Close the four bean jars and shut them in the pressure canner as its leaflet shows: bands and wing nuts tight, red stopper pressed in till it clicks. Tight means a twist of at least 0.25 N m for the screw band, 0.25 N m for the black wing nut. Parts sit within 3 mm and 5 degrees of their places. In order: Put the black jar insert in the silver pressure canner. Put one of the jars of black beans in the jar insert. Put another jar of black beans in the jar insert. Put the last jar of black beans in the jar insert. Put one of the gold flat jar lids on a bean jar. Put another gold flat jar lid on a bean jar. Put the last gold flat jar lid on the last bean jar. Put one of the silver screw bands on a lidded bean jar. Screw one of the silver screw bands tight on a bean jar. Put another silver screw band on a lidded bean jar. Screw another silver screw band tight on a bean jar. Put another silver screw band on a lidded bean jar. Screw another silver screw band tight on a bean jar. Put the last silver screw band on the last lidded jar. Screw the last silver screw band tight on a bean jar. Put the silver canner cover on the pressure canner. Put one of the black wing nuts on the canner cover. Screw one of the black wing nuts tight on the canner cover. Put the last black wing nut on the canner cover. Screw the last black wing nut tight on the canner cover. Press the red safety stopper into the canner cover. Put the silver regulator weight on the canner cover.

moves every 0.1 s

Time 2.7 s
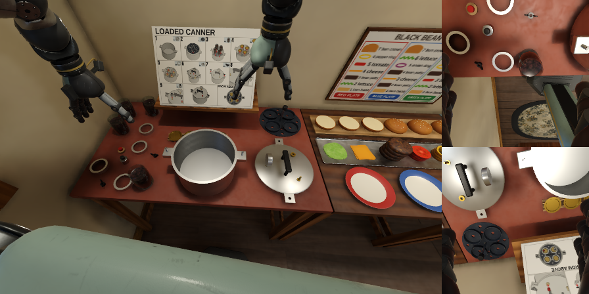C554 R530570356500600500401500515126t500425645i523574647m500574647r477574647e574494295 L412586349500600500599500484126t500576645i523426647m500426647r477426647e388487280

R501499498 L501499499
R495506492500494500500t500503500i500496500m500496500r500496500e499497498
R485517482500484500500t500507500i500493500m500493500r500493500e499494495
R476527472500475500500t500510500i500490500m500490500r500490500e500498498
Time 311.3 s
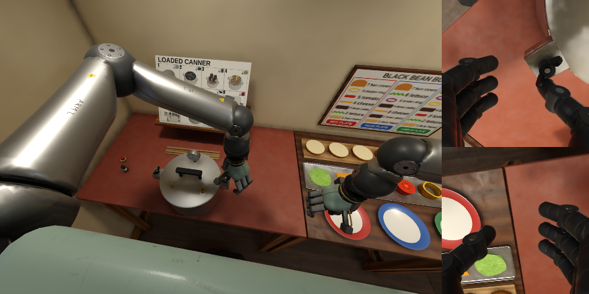C554 R585641294500600501402499521046t500470645i523532647m500532647r477533647e640537257 L514646322504600496434505575042t500533646i523474647m500474646r477474647e445541332

L500500482t500495499
L495499482t500494499
L488500484t500494499
L483500487t500495499e490498500
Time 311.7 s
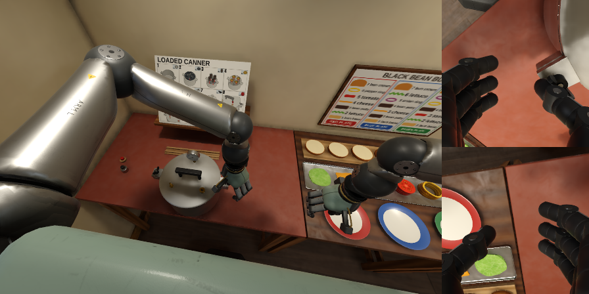C554 R585641294499600501402499521046t500470645i523532647m500532647r477533647e639537257 L512646316504600496434506575037t500528645i523474647m500474646r477474647e444541332

L480500493t500496500
L480500500
L483500507
L487500512t500503501
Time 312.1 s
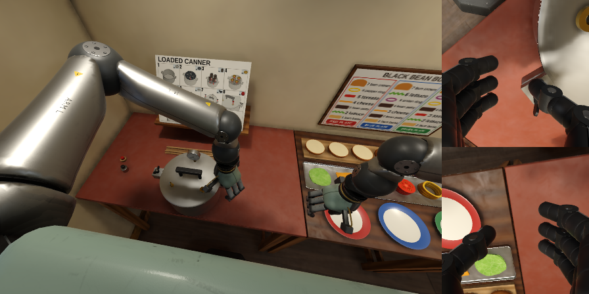C554 R585641294500600501402499521046t500470645i523532647m500532647r477533647e640536257 L506646317504600496434506575032t500523644i523474647m500474646r477474647e439540332

L493500515t500504501
L499500516t500505501
L504500515t500506501
L509500513t500506501
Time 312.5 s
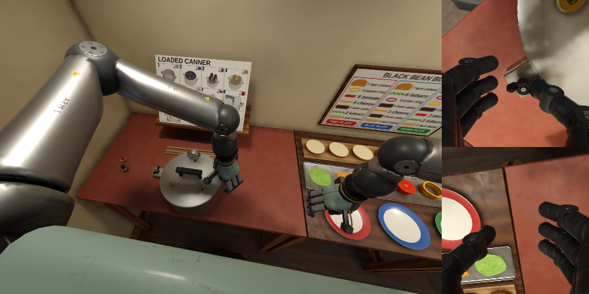C554 R585641294500600501402499521046t500470645i523532647m500532647r477533647e640536257 L505646323504600496434506575034t500525645i523474647m500474646r477474647e437540332

L514499507t500506501
L516499502
L516499496
L514499490
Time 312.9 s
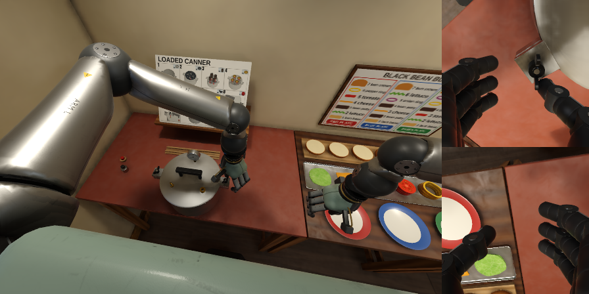C554 R585641294500600501402499521046t500470645i523532647m500532647r477533647e640536257 L512646324504600496434506575042t500533646i523474647m500474646r477474647e443541332

L509499486t500498499
L504499483t500496499e507498500
L498499482t500494499
L492500482t500493499
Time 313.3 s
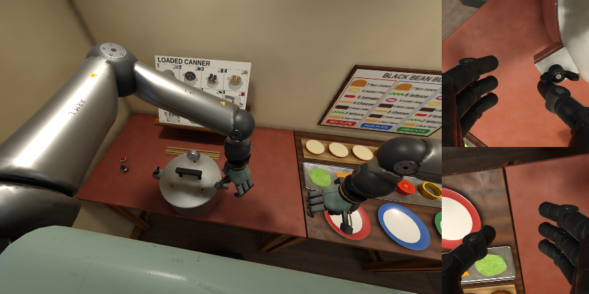C554 R585641294499600500402499521046t500470645i523532647m500532647r477533647e639537257 L514646318504600496434506575041t500532645i523474647m500474646r477474647e446541332

L486501484t500493499
L482500489t500495499
L480500496t500497499
L481500502t500499500
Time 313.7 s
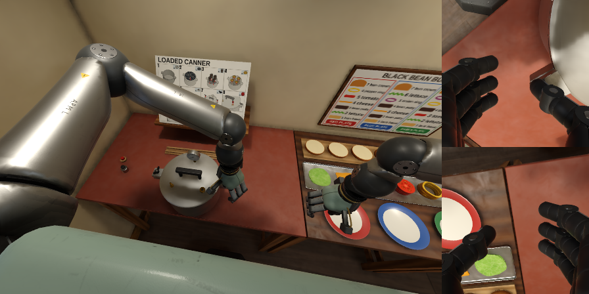C554 R585641294500600501402499521046t500470645i523532647m500532647r477533647e639537257 L507646316504600496434506575033t500524644i523474647m500474646r477474647e441541332

L488500503t500501501
Lt500503501
Lt500504501
Lt500505501
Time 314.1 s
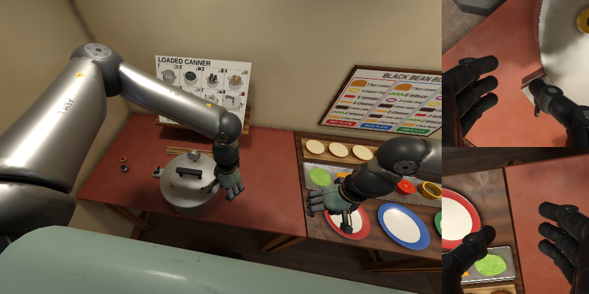C554 R585641294500600501402499521046t500470645i523532647m500532647r477533647e640537257 L506646316504600496434505575033t500524644i523474647m500474646r477474647e439541332

L498500501t500506501
L495500506t500506501
L493500512t500506502
L495500515t500506502
